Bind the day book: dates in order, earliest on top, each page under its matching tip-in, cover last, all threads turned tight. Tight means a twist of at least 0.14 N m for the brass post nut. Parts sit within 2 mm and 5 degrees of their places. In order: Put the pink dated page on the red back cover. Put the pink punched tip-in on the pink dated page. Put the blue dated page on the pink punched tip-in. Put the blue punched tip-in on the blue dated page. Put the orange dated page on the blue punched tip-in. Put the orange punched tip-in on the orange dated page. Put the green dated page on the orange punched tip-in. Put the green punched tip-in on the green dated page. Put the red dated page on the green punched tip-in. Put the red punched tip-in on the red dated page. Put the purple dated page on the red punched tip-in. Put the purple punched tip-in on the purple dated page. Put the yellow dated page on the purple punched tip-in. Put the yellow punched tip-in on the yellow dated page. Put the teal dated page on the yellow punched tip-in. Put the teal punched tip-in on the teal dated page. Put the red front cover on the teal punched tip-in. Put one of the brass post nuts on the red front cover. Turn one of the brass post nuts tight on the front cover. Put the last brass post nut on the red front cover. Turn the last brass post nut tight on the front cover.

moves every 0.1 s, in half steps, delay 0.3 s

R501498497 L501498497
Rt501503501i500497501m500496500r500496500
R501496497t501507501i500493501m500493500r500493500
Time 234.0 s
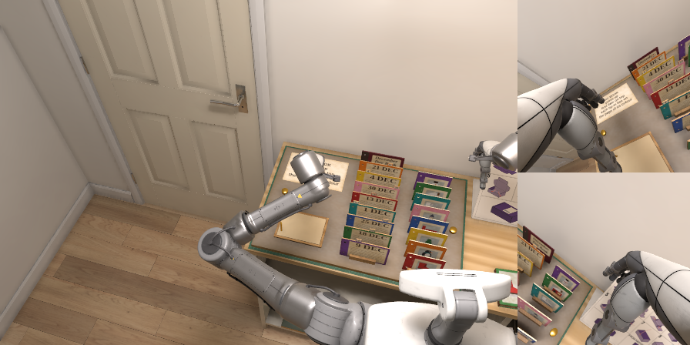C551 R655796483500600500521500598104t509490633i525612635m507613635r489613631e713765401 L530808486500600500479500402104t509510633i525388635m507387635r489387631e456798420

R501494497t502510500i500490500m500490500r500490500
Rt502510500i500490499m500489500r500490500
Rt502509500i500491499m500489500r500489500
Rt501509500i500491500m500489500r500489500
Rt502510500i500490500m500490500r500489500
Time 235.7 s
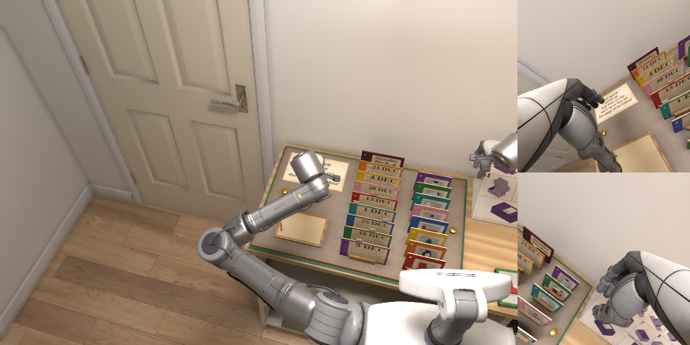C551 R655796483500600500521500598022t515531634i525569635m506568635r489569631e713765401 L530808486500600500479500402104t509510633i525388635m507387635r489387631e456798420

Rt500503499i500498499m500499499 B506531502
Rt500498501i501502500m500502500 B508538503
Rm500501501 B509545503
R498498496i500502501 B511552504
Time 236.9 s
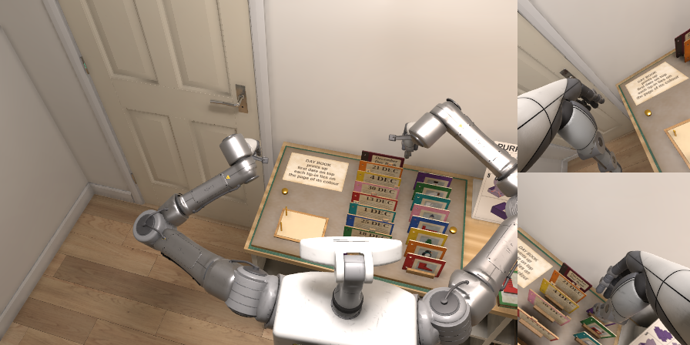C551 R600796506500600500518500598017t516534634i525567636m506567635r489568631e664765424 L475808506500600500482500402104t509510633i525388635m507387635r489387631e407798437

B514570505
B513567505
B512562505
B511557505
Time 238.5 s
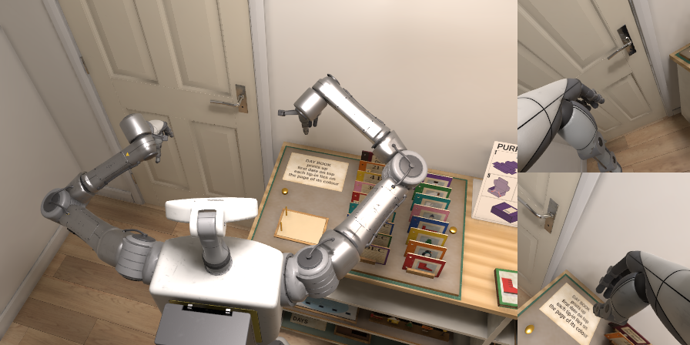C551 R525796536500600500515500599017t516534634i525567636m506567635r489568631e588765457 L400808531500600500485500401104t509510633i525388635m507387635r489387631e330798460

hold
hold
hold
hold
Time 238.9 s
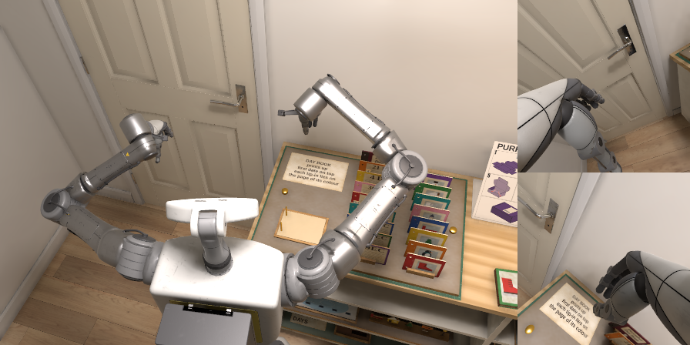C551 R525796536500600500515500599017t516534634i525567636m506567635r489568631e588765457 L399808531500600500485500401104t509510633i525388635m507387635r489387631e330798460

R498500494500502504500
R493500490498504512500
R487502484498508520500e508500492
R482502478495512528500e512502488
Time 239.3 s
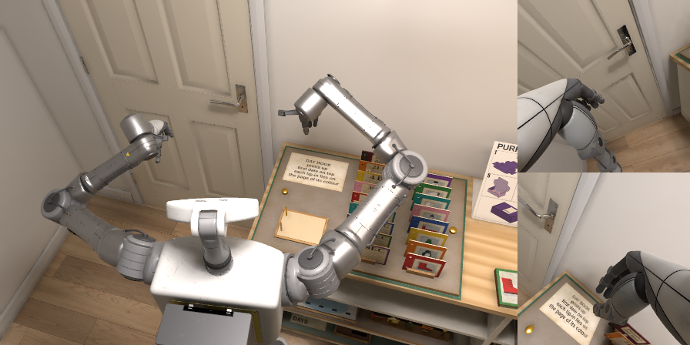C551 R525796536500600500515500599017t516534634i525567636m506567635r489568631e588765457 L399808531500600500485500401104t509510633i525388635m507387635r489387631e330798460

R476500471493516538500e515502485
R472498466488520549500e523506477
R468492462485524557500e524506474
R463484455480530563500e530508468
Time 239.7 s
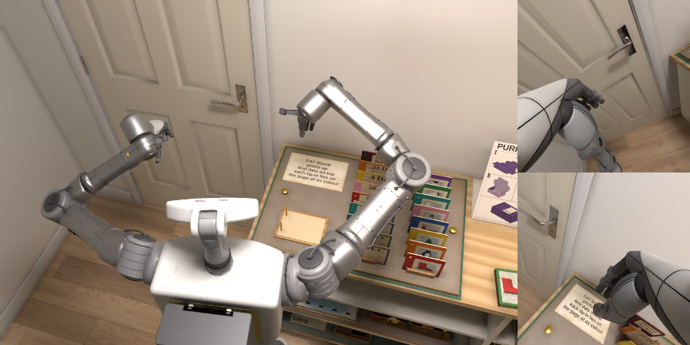C551 R521796532483599498521506598017t516534634i525567636m506567635r489568631e590765455 L399808531500600500485500401104t509510633i525388635m507387635r489387631e330798460

R463474451472536571500e529508466
R463462451465542581500e531506460
R467446453456550589500e533504455
R476432460447554593500e532504453
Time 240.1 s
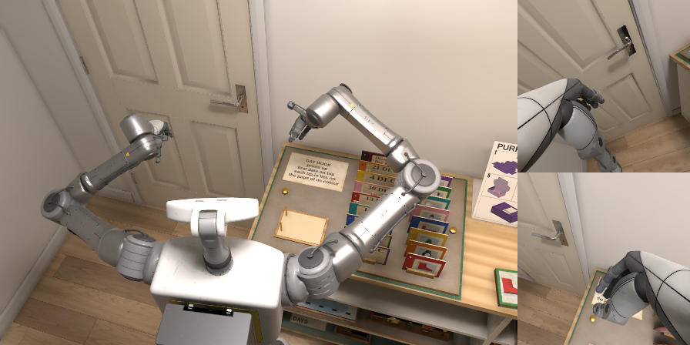C551 R512794524445583494532528590017t516534634i525567636m506567635r489568631e595766450 L399808531500600500485500401104t509510633i525388635m507387635r489387631e330798460

R487420471438556599500e532504449
R503410486433558601500e529504450
R524404505427560604500e525504452
R546406521422560606500e523506453
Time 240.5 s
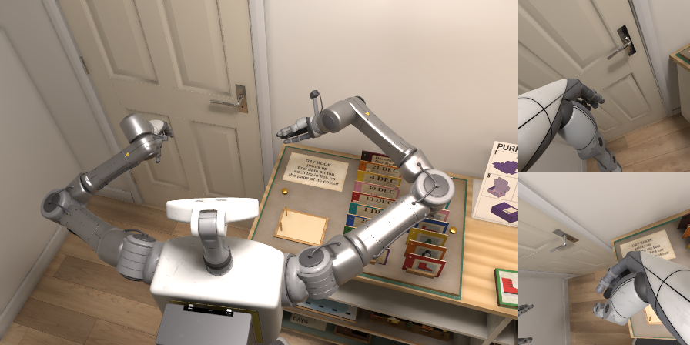C551 R504780516406533502528574561017t516534634i525567636m506567635r489567631e603766440 L400808531500600500485500401104t509510633i525388635m507387635r489387631e330798460

R570414540417562606500e523506453
R594430551414562607500e522506451
R616452561413564610500e519502453
R636480563411564611500e518502451
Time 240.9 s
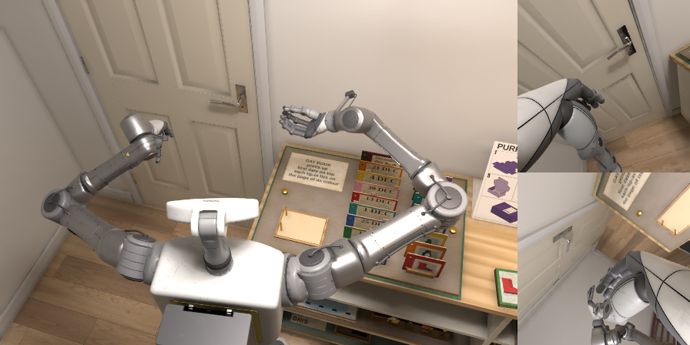C551 R510758520414475544477597509017t516534634i525567636m506567635r489567631e609765429 L400808531500600500485500401104t509510633i525388635m507387635r489387631e330798460

R650508559410566609500e516500452
R659538549412566608500e514500452
R659562534415566606500
R654586514416568604500
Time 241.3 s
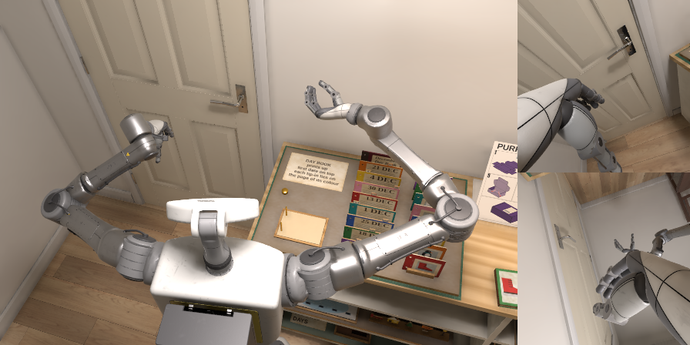C551 R533750533462470587420557484017t516534634i525567636m506567635r489567631e613764418 L400808531500600500485500401104t509510633i525388635m507387635r489387631e330798460

R644602496419568600500
R629610477424568596500
R613616460431568591500e505494461
R596616445434566583500e505500465
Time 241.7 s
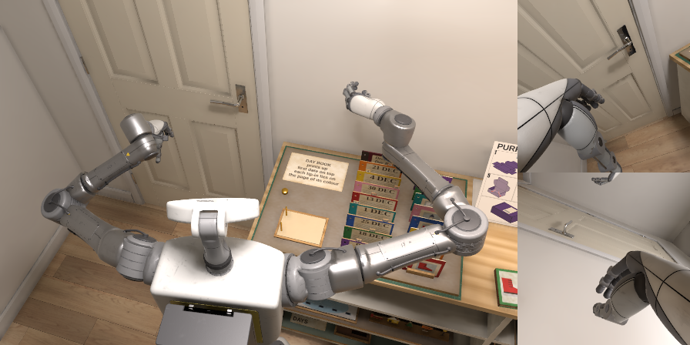C551 R571767541515531594406476523017t516534634i525567636m506567635r489567631e615763408 L400808531500600500485500401104t509510633i525388635m507387635r489387631e330798460

R579612435439562576500e502496471
R560602428444560568500
R548592425449556559500
R534578428453550553500
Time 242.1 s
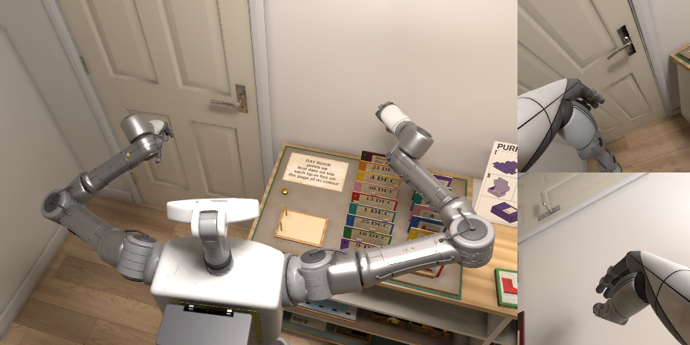C551 R594793532514581557455454576017t516534634i525567636m506567635r489567631e616760399 L400808531500600500485500401104t509510633i525388635m507387635r489387631e330799460

R523564433460544544500
R514552442465536535500
R509540450473530527500
R505530461478524520500
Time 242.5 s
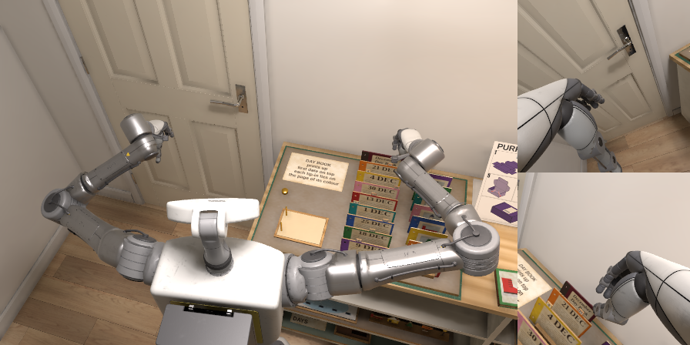C551 R602813516490597524505477597017t516534634i525567636m506567635r489567631e617758392 L400808531500600500485500401104t509510633i525388635m507387635r489387631e330798460

R501518473486516513500
R500506485492506508500
hold
R498498496500500500500
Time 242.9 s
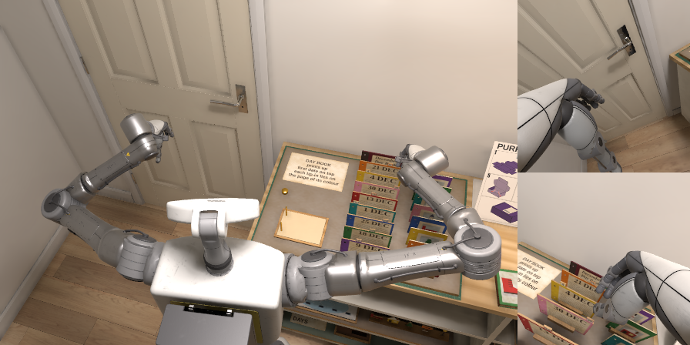C551 R603821506475596509527498596017t516534634i525567636m506567635r489567631e616756389 L400808531500600500485500401104t509510633i525388635m507387635r489387631e330798460

R497498499
hold
R497502499
R496512500
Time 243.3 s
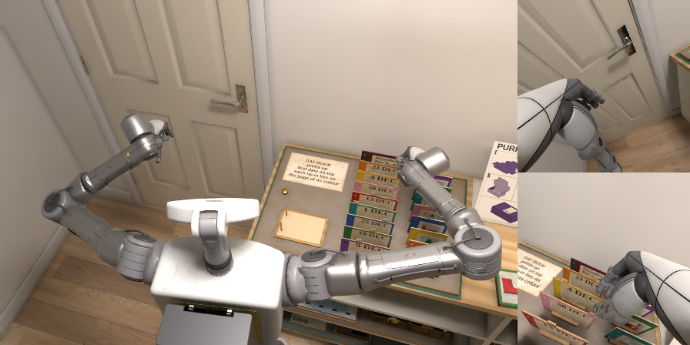C551 R603822505473596508529500596017t516534634i525567636m506567635r489567631e616756388 L400808531500600500485500401104t509510633i525388635m507387635r489387631e330798460

R493530503
R488552507
R486570508
R487578506
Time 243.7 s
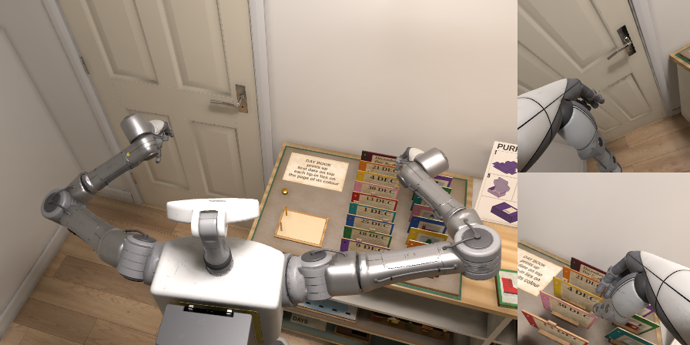C551 R603824505473596508529500596017t516534634i525567636m506567635r489567631e616756389 L400808531500600500485500401104t509510633i525388635m507387635r489387631e330798460

R491574504
R496564500
R497556497
R498542496
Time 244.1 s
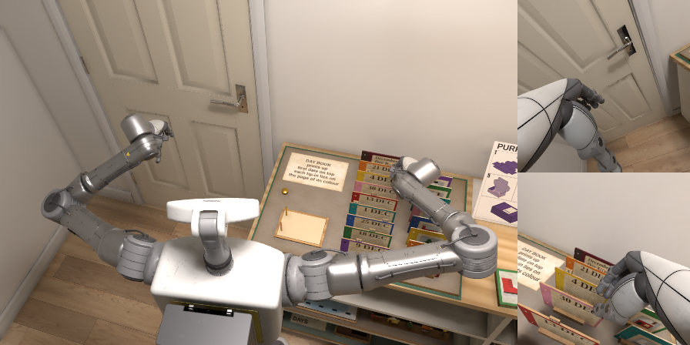C551 R601838507473596508529500596017t516534634i525567636m506567635r489567631e617763393 L400808531500600500485500401104t509510633i525388635m507387635r489387631e330798460

R499526498
R499510498
hold
hold
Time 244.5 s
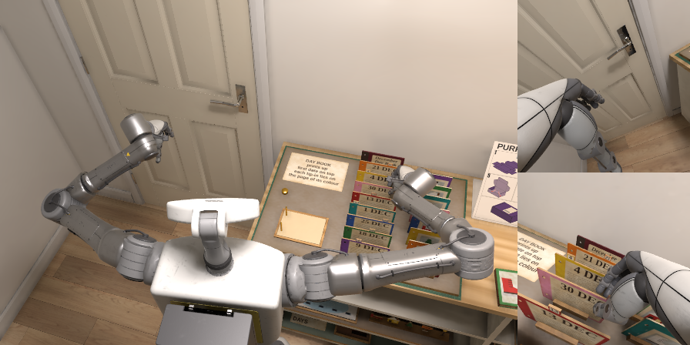C551 R600849507473596508529500596017t516534634i525567636m506567635r489567631e618769395 L400808531500600500485500401104t509510633i525388635m507387635r489387631e330798460

hold
hold
R497498499
R496498500
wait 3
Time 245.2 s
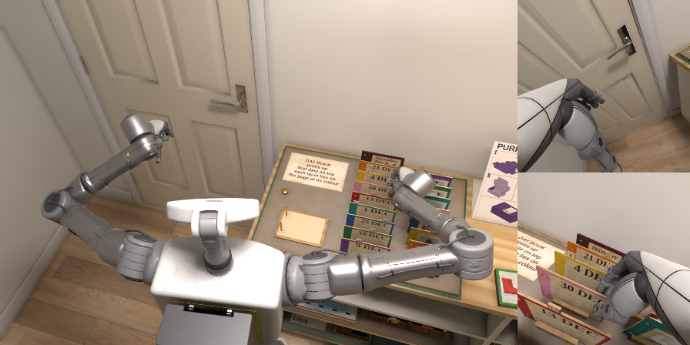C551 R600850507473596508529500596017t516534634i525567636m506567635r489567631e618770396 L400808531500600500485500401104t509510633i525388635m507387635r489387631e330798460

Rt500503500i500497500m500497500r500497500
Rt501505500i500494500m500495500r500495500
Rm500495500r500495500
Rt501504500i500494500m500495500r500495500
Rt501504500i500494500m500495500r500495500
Rt501504500i500494500m500494500r500494500
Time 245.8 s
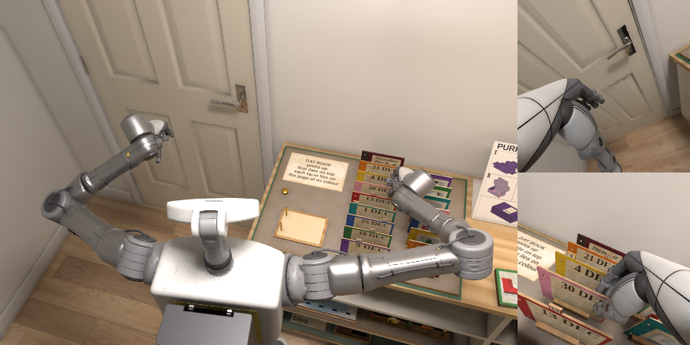C551 R600850507473596508529500596012t516536634i525565636m506565636r489565632e618770396 L400808531500600500485500401104t509510633i525388635m507387635r489387631e330798460

Rt501504500m500495499r500495500
Rt500503499i499497499m500499499r500495500
R499498498t501512495i498493497m500498498r500496499
Rt502521491i498489495m500496497r500496498
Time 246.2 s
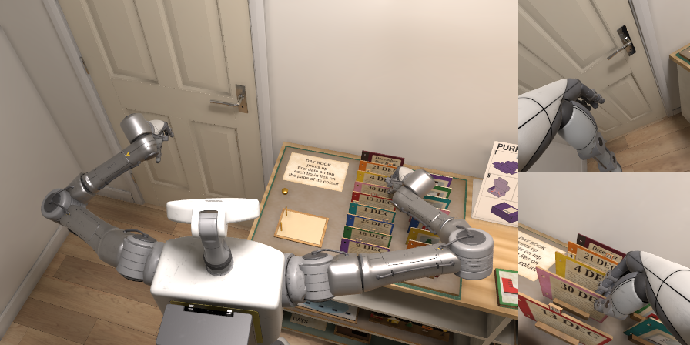C551 R600850507473596508529500596001t517541634i525558636m506558636r489558632e618770396 L400808531500600500485500401104t509510633i525388635m507387635r489387631e330798460

Rt502523490i498488494m500495497r500495498
Rt502523491i498488495
Rt502522491r500496498
Rt502522491m499496498r500495498
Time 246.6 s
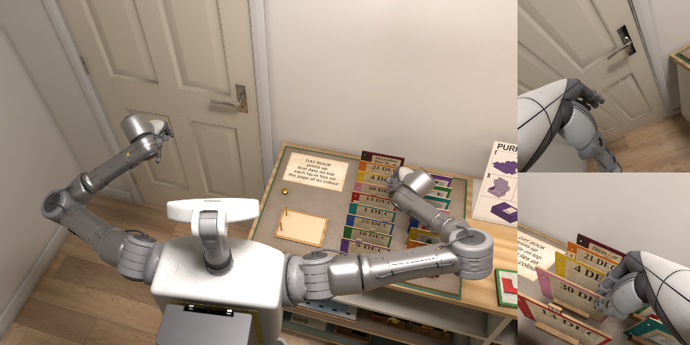C551 R600850507473596508529500596000t517542634i525556635m507557635r489556632e618770396 L400808531500600500485500401104t509510633i525388635m507387635r489387631e330798460

Rt502522491
Ri497491496r500504500
Rr501505500
hold
Rt504520492i498489496m500494498r501502499
Rr500498498
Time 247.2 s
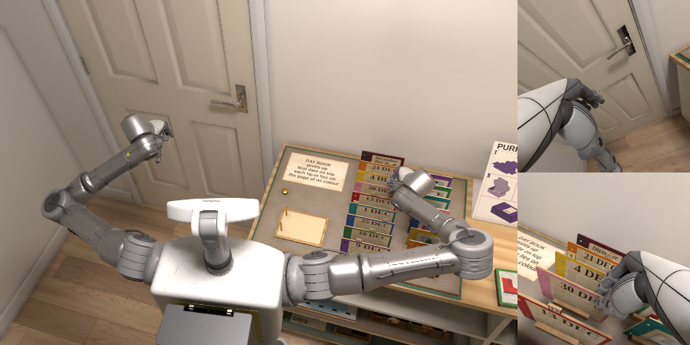C551 R600850507473596508529500596000t517543634i525557636m506557635r488558632e618770396 L400808531500600500485500401104t509510633i525388635m507387635r489387631e330798460

Rr499496498
hold
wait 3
R499484498
R498466501
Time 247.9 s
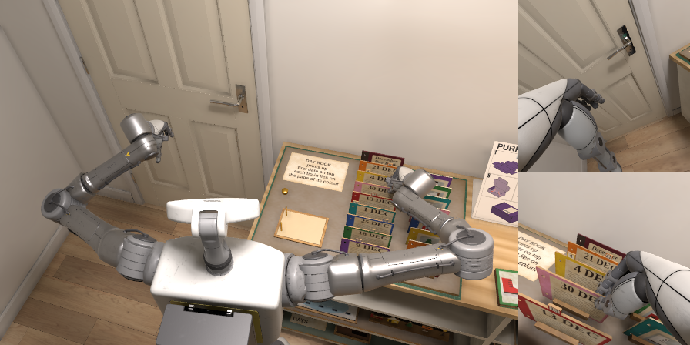C551 R600850507473596508529500596000t517543634i525557636m507557635r488558630e618770396 L400808531500600500485500401104t509510633i525388635m507387635r489387631e330798460

R498440510492502501500
R495424519482502503500
R495418533471502504500
R492422541464502507500
R489424546460504509500
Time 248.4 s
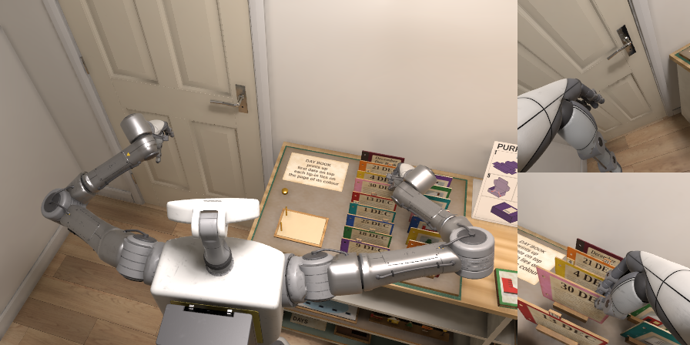C551 R600844508473596506529502596000t517543634i525557636m507557635r488558630e618767396 L400808531500600500485500401104t509510633i525388635m507387635r489387631e330798460

R489424544460504509500e471492609
R484428539461504506500
R476438530461502506500
R459460511461502506500
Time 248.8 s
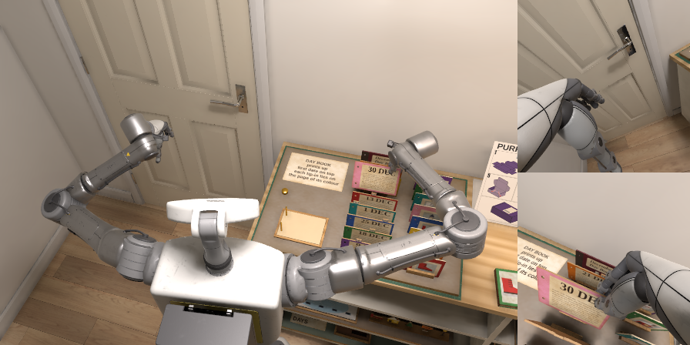C551 R599828515468594485531525592000t517543634i525557636m507557635r488558630e615765410 L400808531500600500485500401104t509510633i525388635m507387635r489387631e330798460

R442482492461504506500
R425500474461504506500
R415510465462504508500
R411518460462504508500
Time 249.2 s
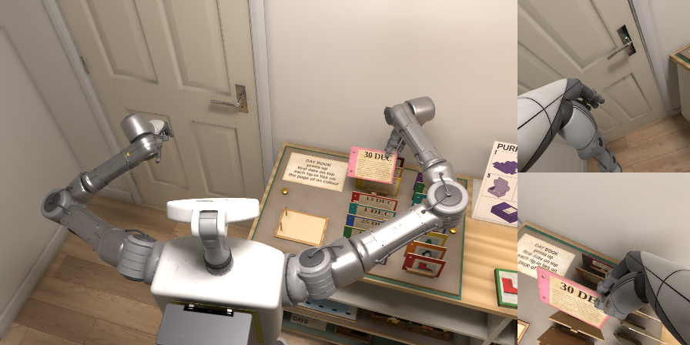C551 R593816520463584461530551581000t517543634i525557636m507557635r488558630e608763429 L400808531500600500485500401104t509510633i525388635m507387635r489387631e330798460

R410520458459504507500
R410520458459504507500e473506542
R410520458462504508500
R410520458462504508500
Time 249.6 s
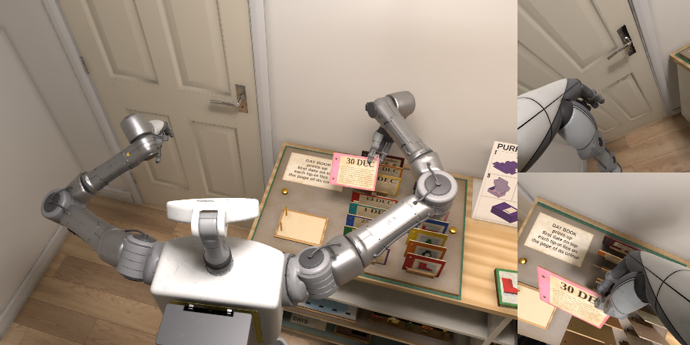C551 R577817513457569441529572563000t517543634i525557636m507557635r488558630e604763437 L400808531500600500485500401104t509510633i525388635m507387635r489387631e330798460

R412522458460504509500
R417532460460504509500
R425546463462504508500
R436566467462504508500
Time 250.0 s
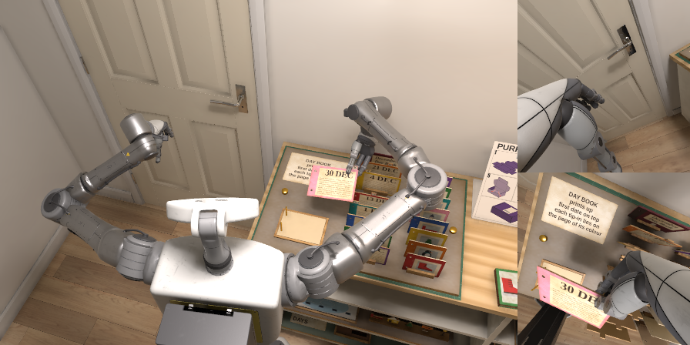C551 R558820504452548426527588540000t517543634i525557636m507557635r488558630e599765445 L400808531500600500485500401104t509510633i525388635m507387635r489387631e330798460

R448580470462504508500
R461588475468504507500
R475584483476502506500
R488564488486502504500
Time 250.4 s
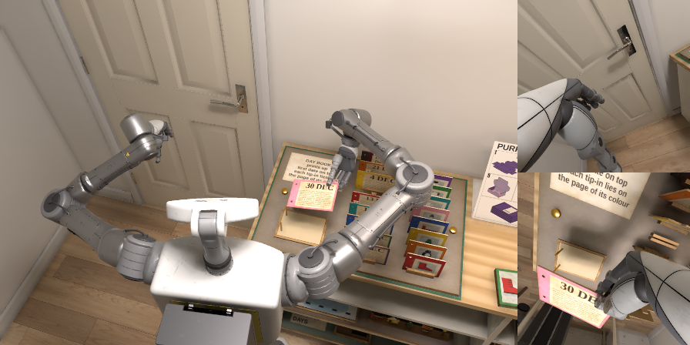C551 R542828496449523417522597513000t517543634i525557636m507557635r488558630e594773452 L399808531500600500485500401104t509510633i525388635m507387635r489387631e330798460

R497544493
R500520496
hold
hold
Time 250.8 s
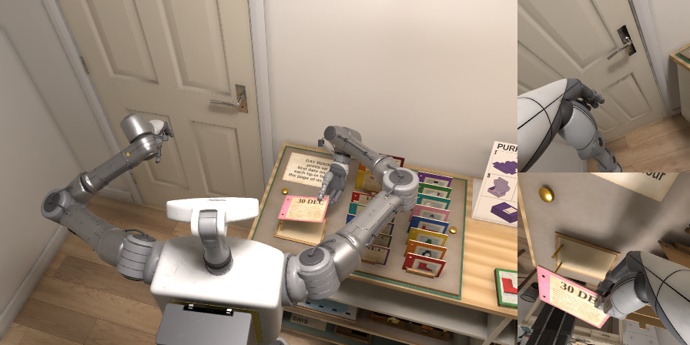C551 R536844493447505416518598494000t517543634i525557636m507557635r488558630e588786457 L400808531500600500485500401104t509510633i525388635m507387635r489387631e330798460

hold
hold
hold
R501500497
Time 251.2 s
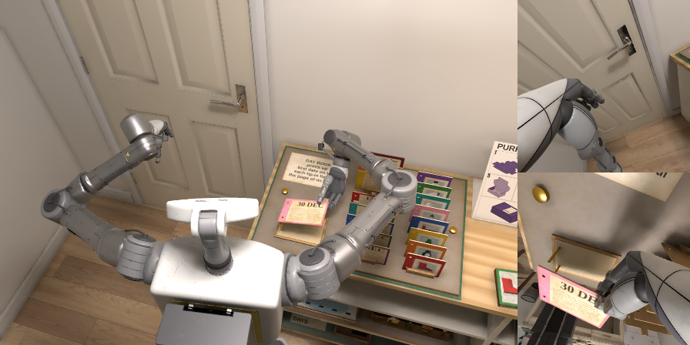C551 R536847492446505416518598494000t517543634i525557636m507557635r488558630e588787457 L399808531500600500485500401104t509510633i525388635m507387635r489387631e330798460

hold
hold
R501498497
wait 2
R498502501506500499500e497494503
R494508502513498499500
R491510504514498498500
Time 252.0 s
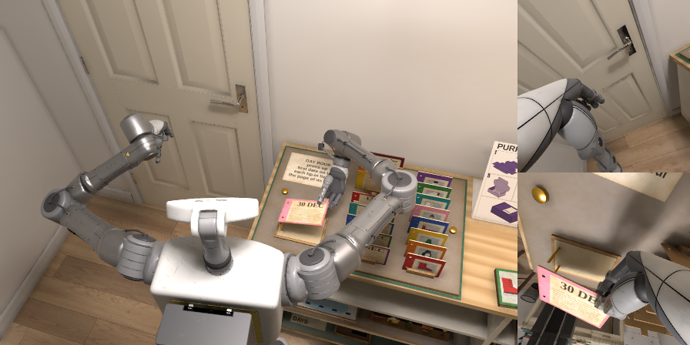C551 R536847492446505416518598494000t517543634i525557636m507557635r488558630e588787457 L399808531500600500485500401104t509510633i525388635m507387635r489387631e330798460

R492510501514500498500
R496514500
R499520498
R499520498
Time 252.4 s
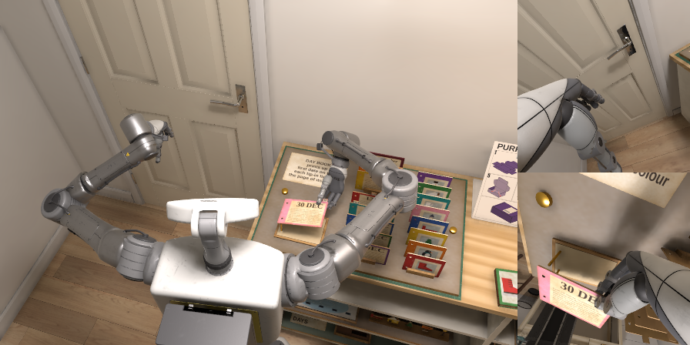C551 R535849493447510416519598500000t517543634i525557636m507557635r488558630e588786457 L400808531500600500485500401104t509510633i525388635m507387635r489387631e330799460

R501516497
R501512497
R501512497
R499510498
